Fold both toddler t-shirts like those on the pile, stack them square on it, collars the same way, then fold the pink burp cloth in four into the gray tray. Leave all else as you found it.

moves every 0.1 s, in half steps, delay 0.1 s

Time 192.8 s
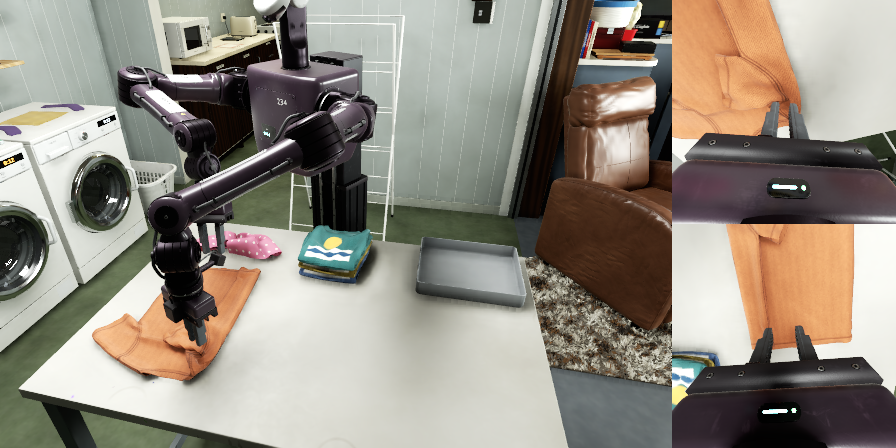C530 R418652480504596473403511522032e365563549 L424663415499600501579501439014e488564443

R495498503 L491492508497500500503
R488498505500500503500 L481484510495502503505
R482500508 L473482513495502503500
R479500509 L467482517495502503507
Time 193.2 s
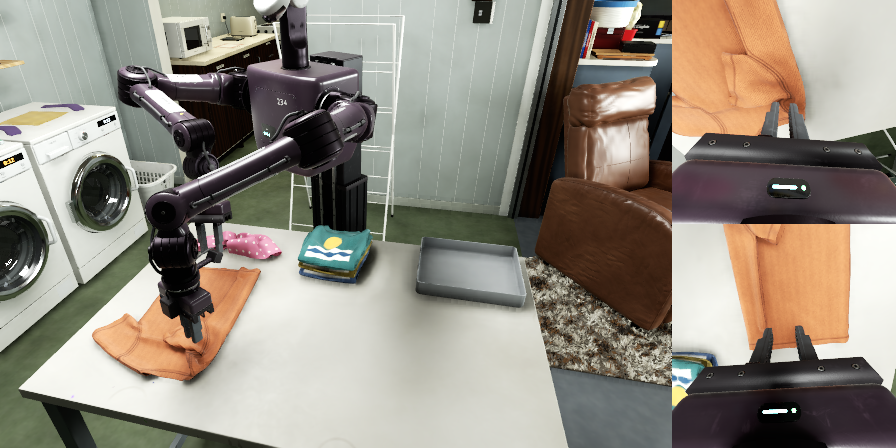C530 R416652480503596473403509522032e365562550 L420661417498600498579500438014e487563444

R475500507500500503500 L457482519495502503500
R474502509 L452484519493502505503
R471504509 L449486522493502505500
R470506511500500503500 L445488524493502505500
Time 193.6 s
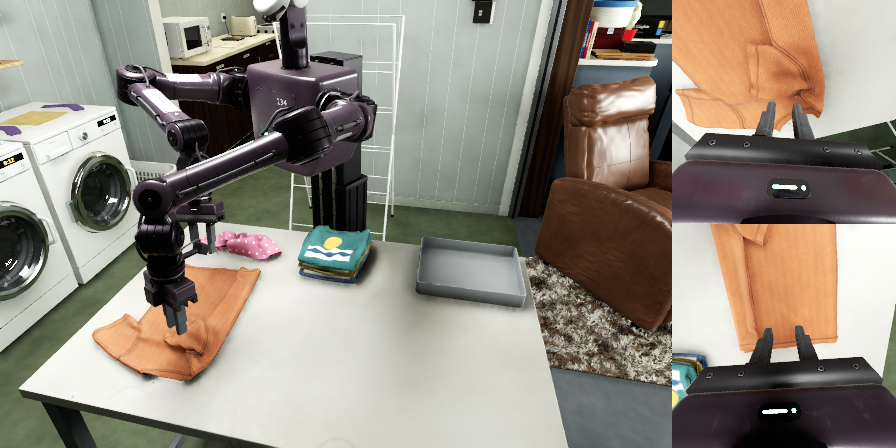C530 R410652481502596473403508522032e362562553 L410657420495600493578500437024e481562446

R468508512 L439490524495502503500
R467508511500500503500 L437492524493502505505
R467512511500500503500 L435494526493502505500
R470514511500500503500 L437496524493502505500
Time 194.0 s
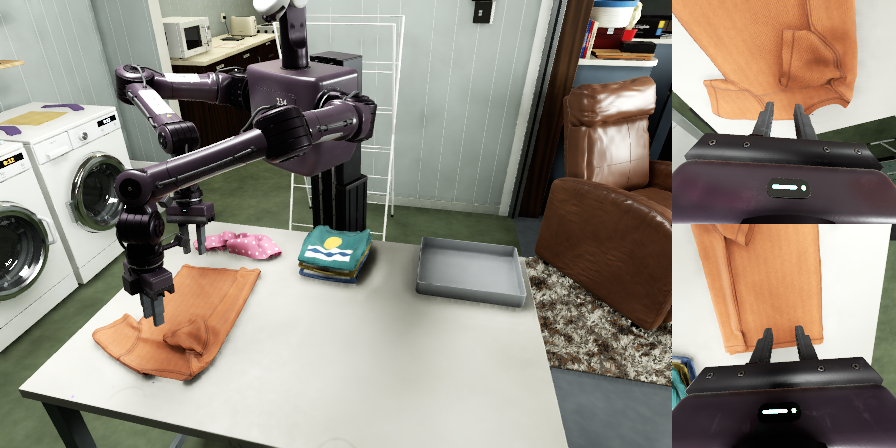C530 R402655483500596473403506522032e360563557 L395656425492599489577499436029e470563451

R470516511500500503500 L435500526493504505500
R470518511500500503500 L435502526493504505504
R471520509500500503500 L437506524493502505500
R475522507500500503500 L439510524493502505500
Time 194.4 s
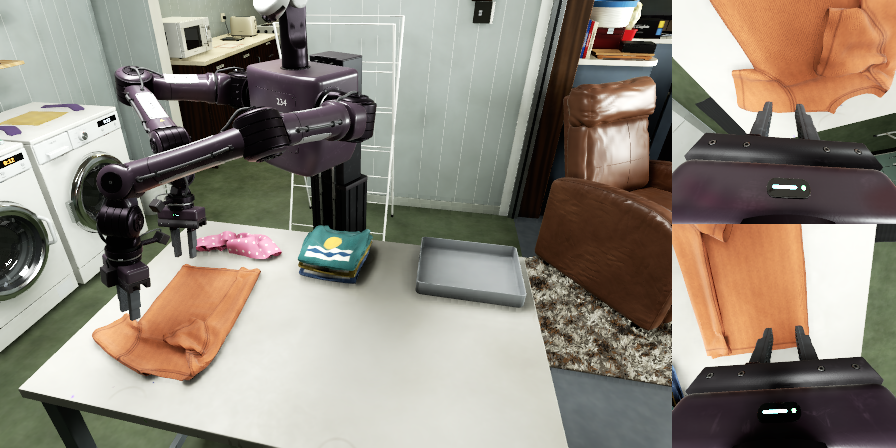C530 R395660486498596474402504522032e358565561 L379657431488598484575498434033e458567459

R481522507500500503500 L443514522493502505500
R483524507500500503500 L448518521493502505500
R486524507500500503500 L453522518493502505500
R490524505500500503500 L461526514493502505500
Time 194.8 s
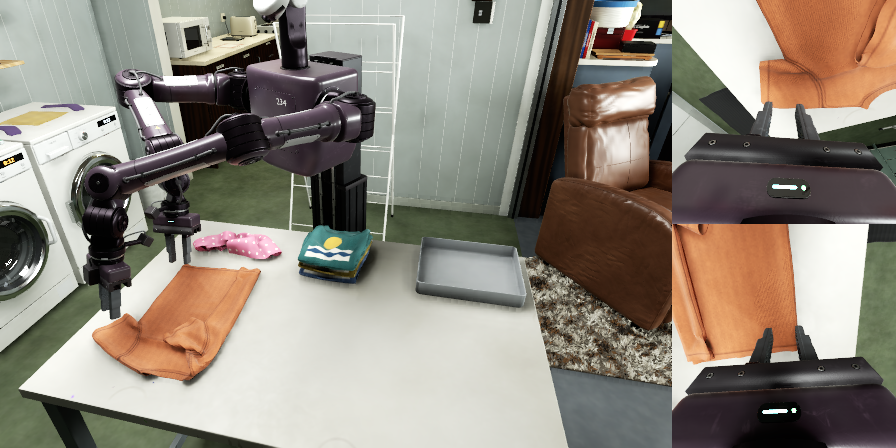C530 R391665487496596474402502522032e357568562 L368661434485597480574497433033e448574471

R493522502500500503500 L471528512493502505500
R499520502e504508490 L481528510493502505500
R502516501500500503500e505502488 L489526506495502506500
R500512500 L499522502496502505500
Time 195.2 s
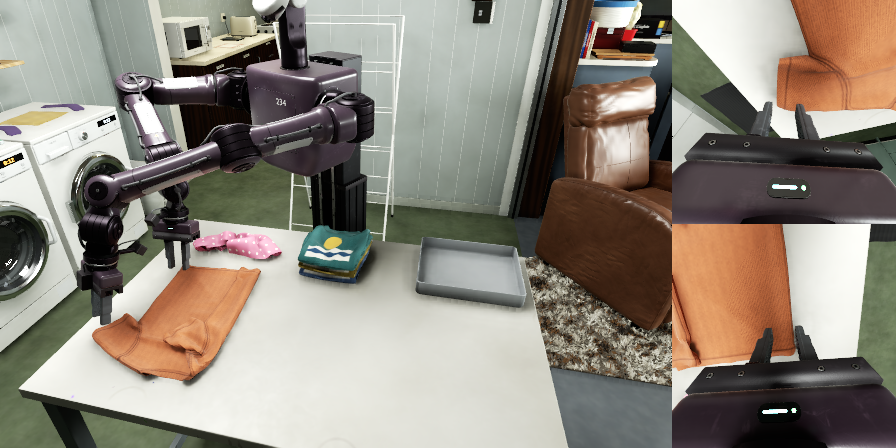C530 R390669487495596474402501522032e358569561 L362668436482595476573497432033e443582479

L504512501
hold
L507498504
hold
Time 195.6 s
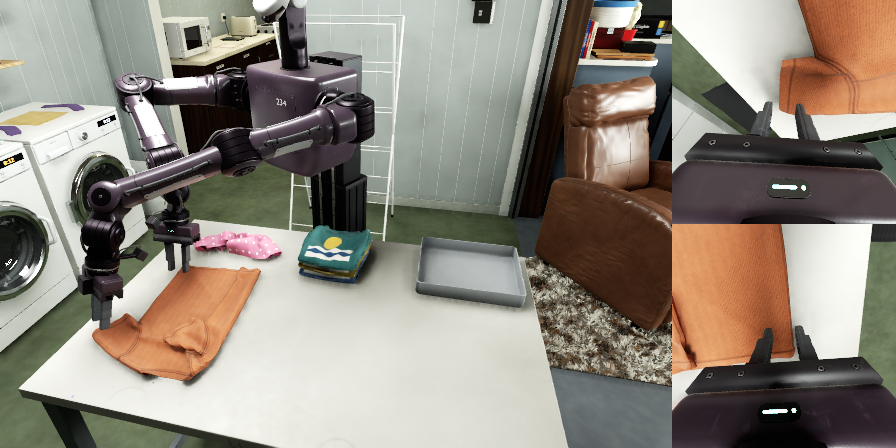C530 R390670487494596474402500522032e358569561 L361670436481595475573497432033e443583480

hold
R503500500
L510498501
L514498499
hold
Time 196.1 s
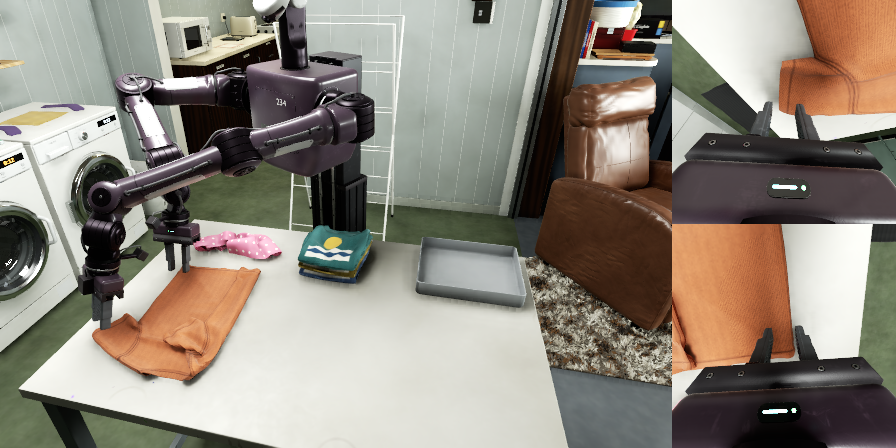C530 R390670487494596474402500522032e358570561 L362670436481595475573497432033e444582478

hold
hold
hold
R502502501 L509502502
R503506500 L510506501
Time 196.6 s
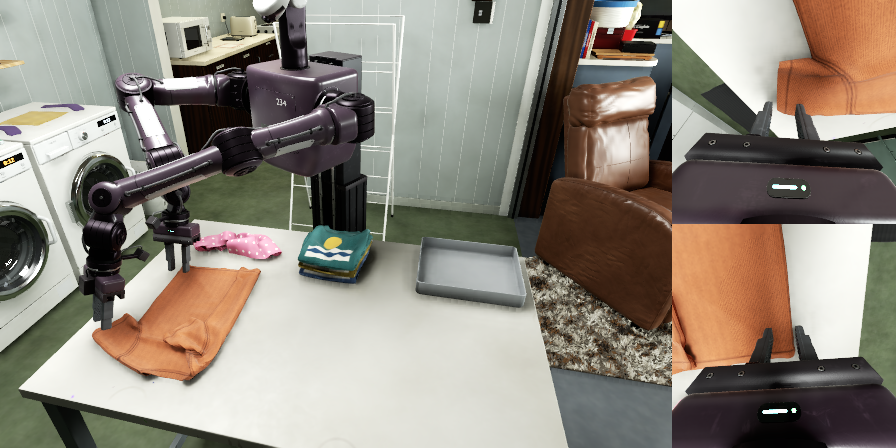C530 R390671487494596474402500522032e358570561 L362670436481595475573497432033e444582478

R503508500 L510510501
R503508500 L510510501
L509508502
R503502503 L507506501
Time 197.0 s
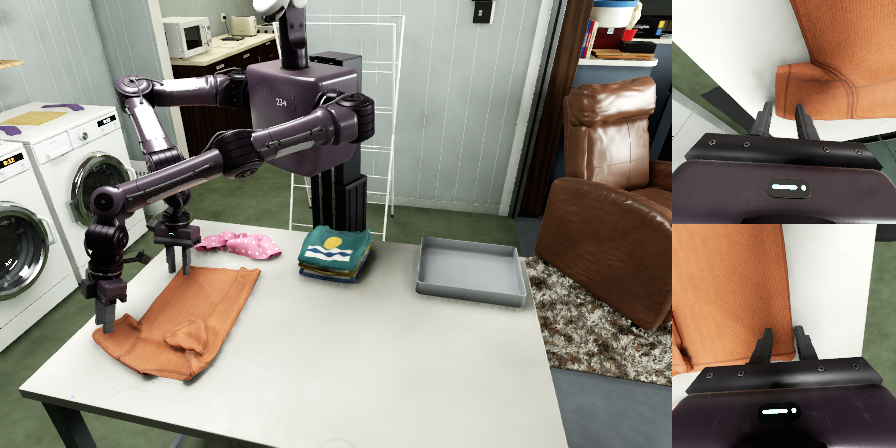C530 R390672487494596474402500522032e358571560 L363673436481595475573497432033e444584478

L506506502
R502502501 L507506504
R502502501 L507506504
R503504500 L509506502
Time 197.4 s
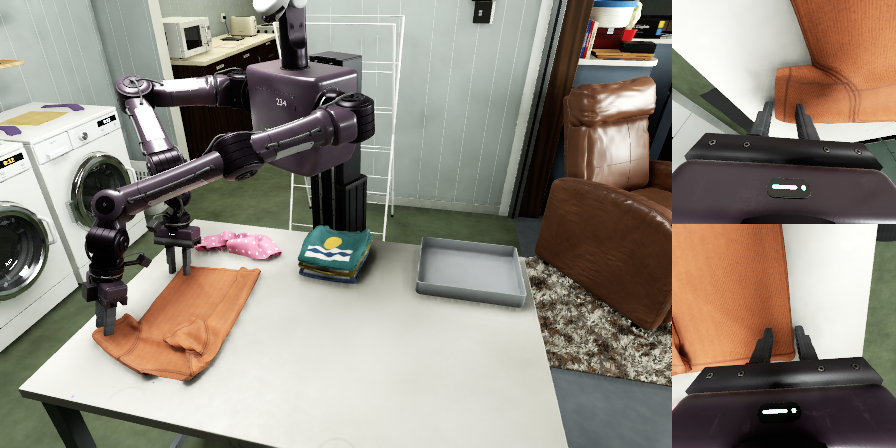C530 R390673487494596474402500522032e358571560 L362674435481595475573497432033e443586479

R503504500 L509506502
R503506500 L509508502500500500500
R501506498
R500506500502500501495 L509506502500500500495
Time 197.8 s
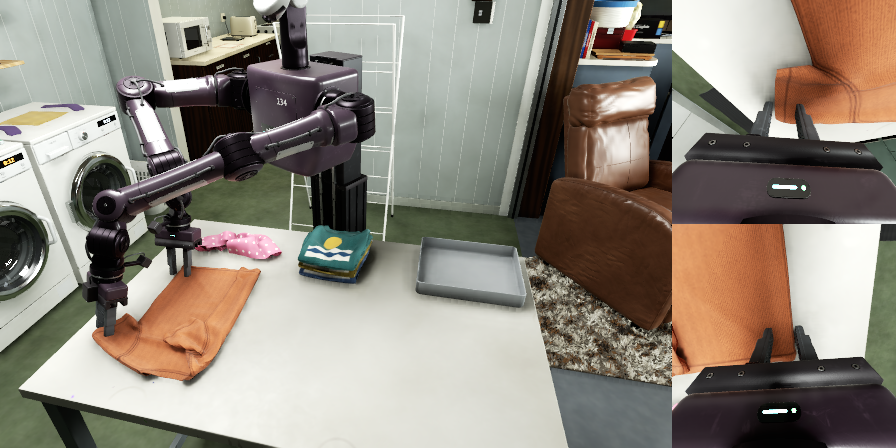C530 R390674487494596474402500522032e358572560 L362674435481595474573496432033e443587480

hold
hold
hold
hold
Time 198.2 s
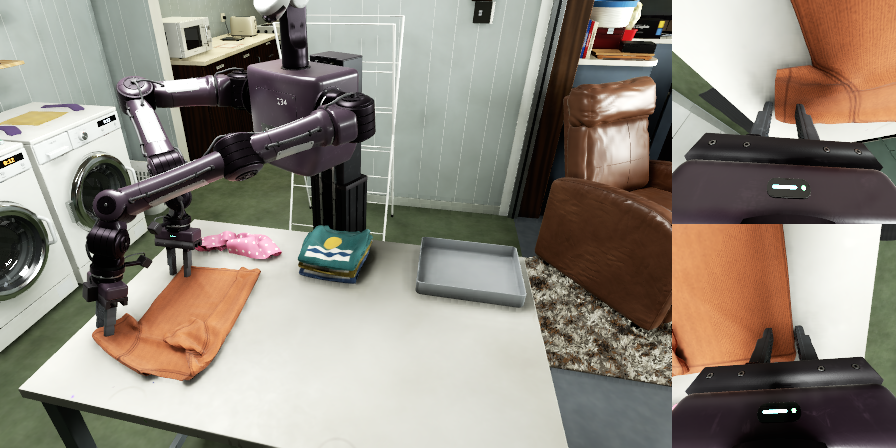C530 R390674487494596474402500522027e358572559 L363674435481595474573496432028e443587480

R500504500500500500495 L506506505502500501495
hold
R499504502502500501497 L506508505503500500497
hold
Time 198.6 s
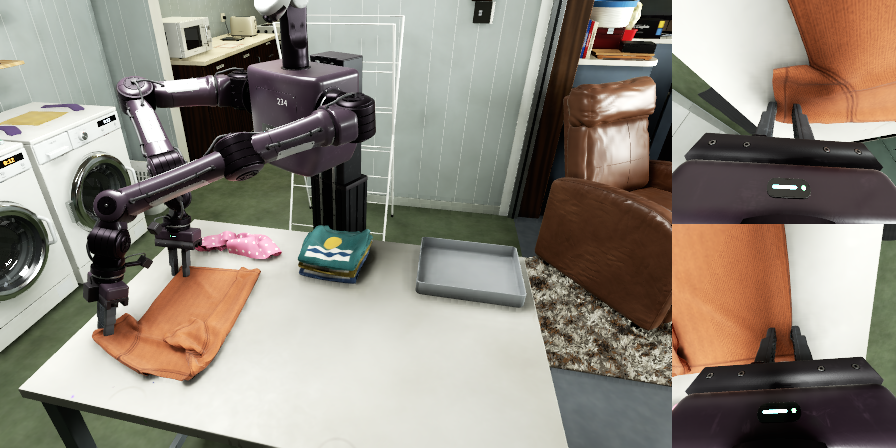C530 R390674487495597474402500521020e358572560 L363674435481595474573496432021e443587480

L505506507
R499504502499502502495 L505506507502502501495
hold
R499504502502500501495 L505506507503500500495
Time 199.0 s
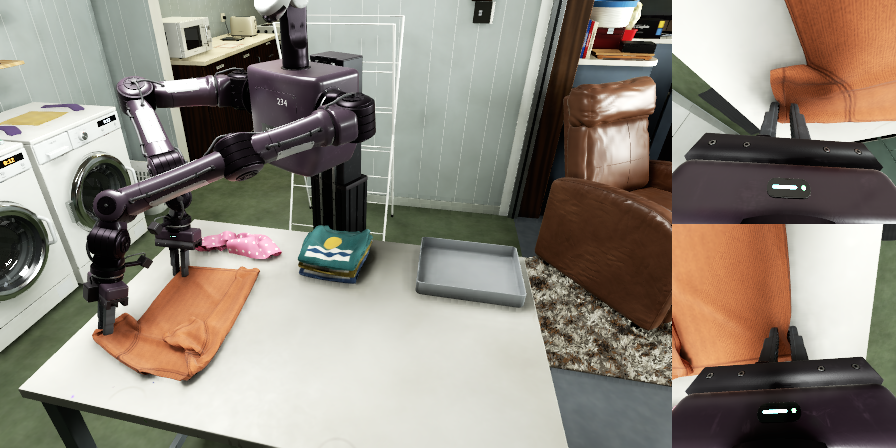C530 R390674487494596474402500522015e358572560 L363674435481595474573496432016e443586479

hold
L505504507502500501497
hold
R499504502502500501497 L506506505502500501497
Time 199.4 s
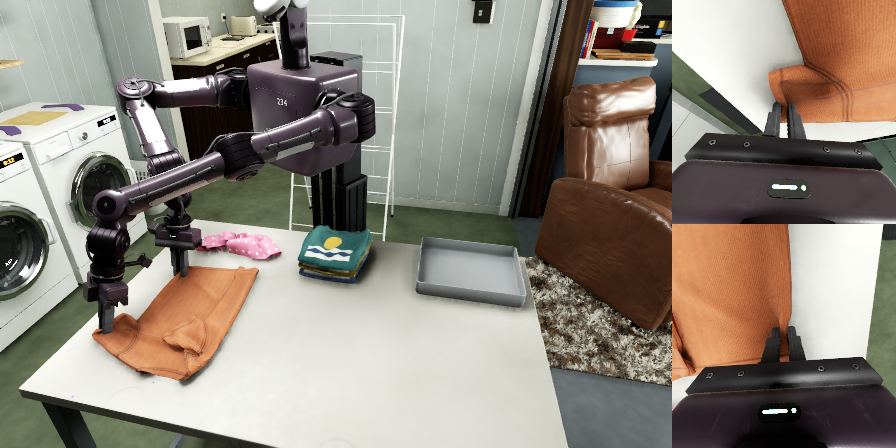C530 R390674487495597474402500522010e358572559 L363674435481595474573496432009e443586479

hold
R499504502500500500497 L505506504501502498497
hold
R500504503
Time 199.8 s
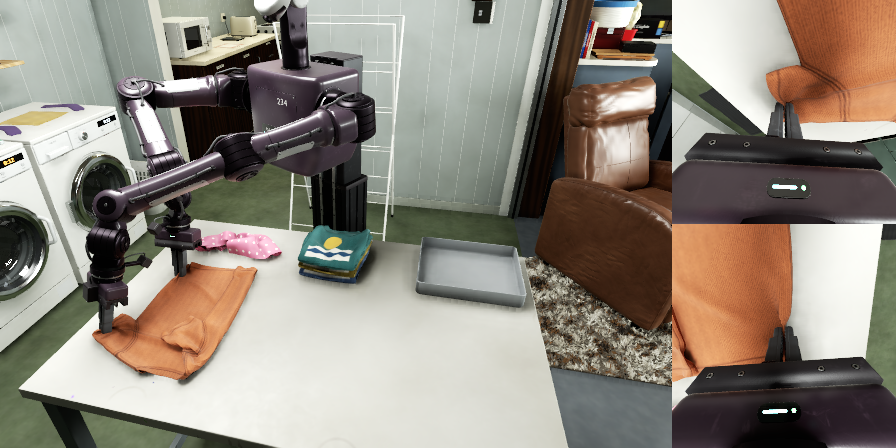C530 R390674487495597474402501522004e358572560 L363674435482595474573496432003e443587481

L506504505
hold
R500504503502500501505 L506506505502500501505
hold
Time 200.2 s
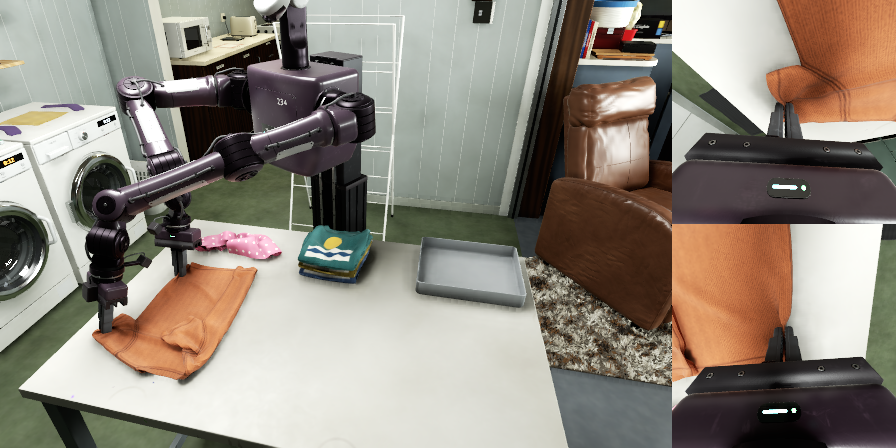C530 R390674487494597475402500522004e358572559 L363674435481595475573496432003e443587480

hold
hold
hold
hold
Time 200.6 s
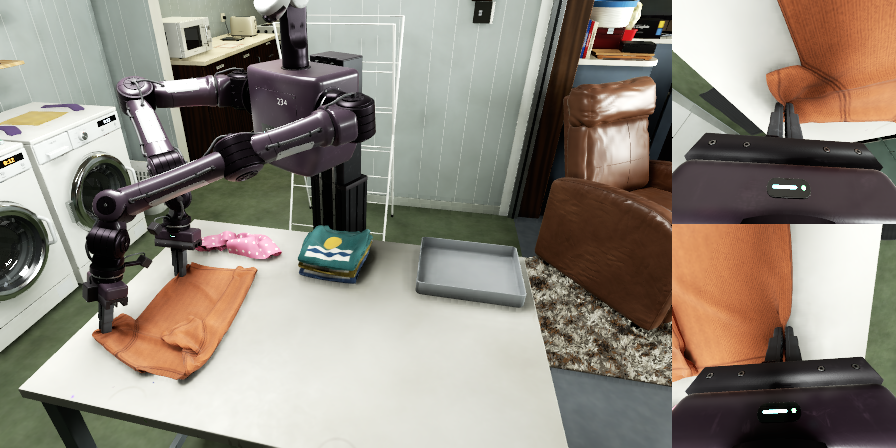C530 R390674487494597475402500522004e358572559 L363674435481595475573496432003e443587480

hold
R500502503 L510498504502496501500
R502498501500500503500 L513492503503494503500
R504496501502500504500 L517482499504492501500
R507492501502500504500 L517474499506490502500
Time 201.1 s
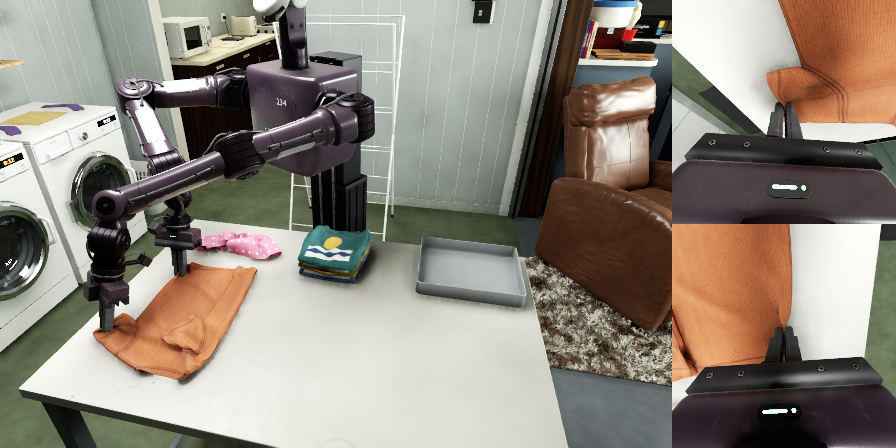C530 R390674487493597475402499522004e358572559 L364673435481595476576498435003e445583476

R507488501500500506500 L520466499505488504500
R508486499502500507500 L525466498506488505500
R510486498502500507500 L527464497506486505500
R511486496503500505500 L529464494506484505500
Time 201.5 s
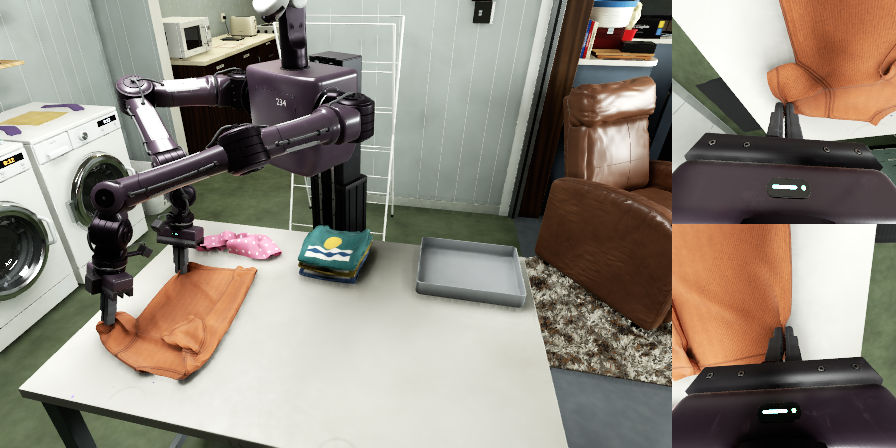C530 R391671487489596476403494522004e360570556 L368666434480595478582504442003e451576466

R513486498503500505500 L532464493509484505500
R513486498502502507500 L535462493509484505500
R514488499502502507500 L541464493509482505500
R515488497503500508500 L545468491509480505500
